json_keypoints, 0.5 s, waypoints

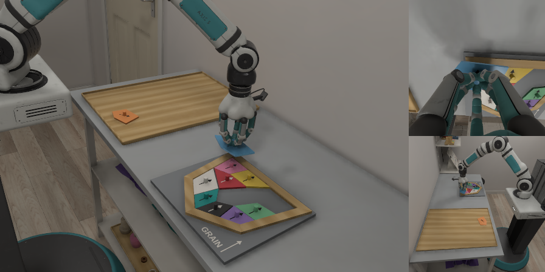R 547 -322 82, 0 1 -100, -77 -64 -1, 5, tips 0 -11 146, 10 -3 146, 6 8 146, -6 8 146, -10 -3 146. Base. Camera -70 -1023 641, 51 70 -51, 83 -56 6
{"arm": {"points": [546.5, -322.8, 202.3, 556.5, -313.8, 82.4, 537.1, -329.9, 82.2], "thumb": [0.0, -11.2, 145.7], "index": [10.4, -3.4, 145.6], "middle": [6.1, 8.3, 146.2], "ring": [-6.1, 8.3, 145.9], "little": [-10.3, -3.4, 146.3]}, "base": [0.0, 0.0, 0.000]}

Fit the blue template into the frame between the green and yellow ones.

{"arm": {"points": [527.9, -469.3, 194.7, 540.4, -458.6, 74.7, 515.7, -480.0, 74.7], "thumb": [0.0, 8.2, 132.6], "index": [-16.2, 5.2, 124.9], "middle": [-11.2, -15.5, 123.9], "ring": [9.9, -14.4, 125.2], "little": [17.5, 6.3, 124.0]}, "base": [-0.1, -0.1, 0.000]}
